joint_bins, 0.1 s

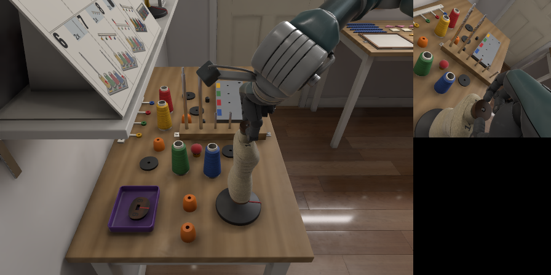R joints 113 59 -118 120 -110 105 -45, 464 -297 259, 0 -1 -100, 20 -98 1, 16, tips 17 26 106, 17 68 107, 6 45 64, -10 42 57, -22 41 52. Torso joints 735. Base. Camera 475 139 591, 13 -76 -63, -99 -16 -1

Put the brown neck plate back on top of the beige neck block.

127 127 128 128 127 127 129 1 128 128 128 128 128 128 128 128 128 128 128 128 128 128 128 128 128 128 128
